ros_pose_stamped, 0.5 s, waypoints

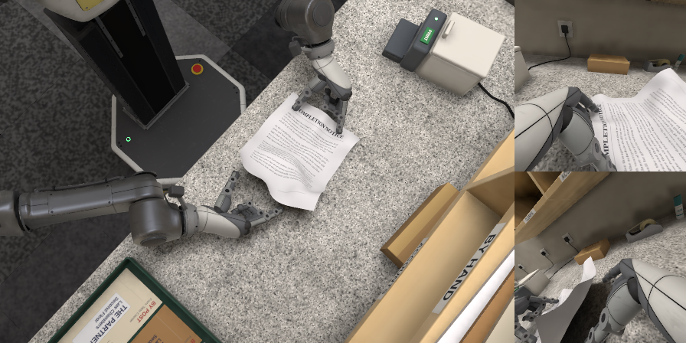R 512 -114 57, -3 89 -45, 100 0 -5, 74, tips 9 -11 133, 17 112 134, 7 47 80, -11 43 71. L 498 120 15, 13 -60 -79, -97 -25 3, 69, tips 9 7 133, 17 -108 136, 7 -47 78, -11 -43 70. Camera 623 -233 953, -15 17 -97, 75 66 -1
right_pose: {position: {x: 0.5121, y: -0.1144, z: 0.0573}, orientation: {x: -0.610, y: -0.592, z: -0.356, w: 0.388}}
right_gripper: {position: 0.0741}
right_thumb: {thumb_x: 0.0087, thumb_y: -0.0106, thumb_z: 0.1328}
right_index: {index_x: 0.0165, index_y: 0.1122, index_z: 0.1341}
right_middle: {middle_x: 0.0068, middle_y: 0.0473, middle_z: 0.0800}
right_ring: {ring_x: -0.0106, ring_y: 0.0434, ring_z: 0.0712}
left_pose: {position: {x: 0.4985, y: 0.1197, z: 0.0152}, orientation: {x: 0.751, y: -0.575, z: 0.246, w: 0.211}}
left_gripper: {position: 0.0686}
left_thumb: {thumb_x: 0.0092, thumb_y: 0.0074, thumb_z: 0.1334}
left_index: {index_x: 0.0167, index_y: -0.1078, index_z: 0.1357}
left_middle: {middle_x: 0.0067, middle_y: -0.0469, middle_z: 0.0781}
left_ring: {ring_x: -0.0108, ring_y: -0.0432, ring_z: 0.0697}

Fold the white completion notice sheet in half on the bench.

right_pose: {position: {x: 0.5112, y: -0.0811, z: 0.0765}, orientation: {x: -0.621, y: -0.605, z: -0.337, w: 0.365}}
right_thumb: {thumb_x: 0.0084, thumb_y: -0.0107, thumb_z: 0.1331}
right_index: {index_x: 0.0165, index_y: 0.1125, index_z: 0.1348}
right_middle: {middle_x: 0.0068, middle_y: 0.0473, middle_z: 0.0801}
right_ring: {ring_x: -0.0105, ring_y: 0.0434, ring_z: 0.0713}
left_pose: {position: {x: 0.4984, y: 0.1195, z: 0.0130}, orientation: {x: 0.752, y: -0.575, z: 0.245, w: 0.211}}
left_gripper: {position: 0.0663}
left_thumb: {thumb_x: 0.0091, thumb_y: 0.0054, thumb_z: 0.1338}
left_index: {index_x: 0.0166, index_y: -0.1071, index_z: 0.1356}
left_middle: {middle_x: 0.0067, middle_y: -0.0469, middle_z: 0.0782}
left_ring: {ring_x: -0.0108, ring_y: -0.0432, ring_z: 0.0698}
